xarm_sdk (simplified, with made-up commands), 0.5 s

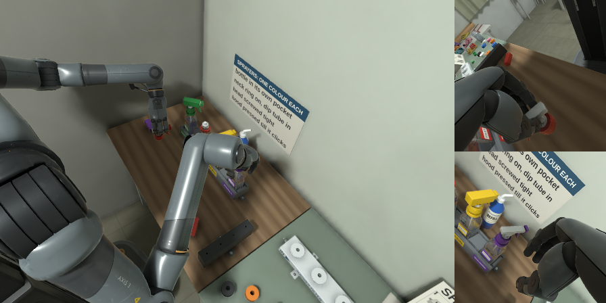R 496 -278 288, -1 0 -100, 100 0 -1, 33, tips 17 22 123, 26 72 124, 6 71 124, -15 71 121. L 529 159 129, 0 0 -100, 55 83 0, 12, tips 17 -33 123, 25 -62 125, 6 -61 124, -14 -59 121. Base. Camera 99 -500 907, 53 36 -77, 64 -76 9
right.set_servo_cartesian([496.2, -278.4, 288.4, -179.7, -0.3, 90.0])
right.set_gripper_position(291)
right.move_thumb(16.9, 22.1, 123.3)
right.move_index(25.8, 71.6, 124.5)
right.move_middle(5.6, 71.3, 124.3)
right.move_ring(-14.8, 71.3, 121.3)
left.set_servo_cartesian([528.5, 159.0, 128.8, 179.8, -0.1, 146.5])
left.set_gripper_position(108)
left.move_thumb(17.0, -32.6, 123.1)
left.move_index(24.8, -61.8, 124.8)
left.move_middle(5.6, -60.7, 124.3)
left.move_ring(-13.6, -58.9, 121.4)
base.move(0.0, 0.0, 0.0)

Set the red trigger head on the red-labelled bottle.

right.set_servo_cartesian([496.0, -278.4, 288.6, -179.7, -0.2, 90.0])
right.move_thumb(17.0, 21.8, 123.3)
right.move_index(25.8, 71.7, 124.5)
right.move_middle(5.6, 71.0, 124.2)
right.move_ring(-14.9, 71.1, 121.2)
left.set_servo_cartesian([540.3, 143.7, 176.9, 180.2, 0.1, 168.7])
left.set_gripper_position(0)
left.move_thumb(19.3, -53.3, 115.9)
left.move_index(23.9, -49.2, 120.6)
left.move_middle(5.6, -55.1, 122.1)
left.move_ring(-13.6, -56.1, 120.3)
base.move(0.1, 0.0, 0.0)
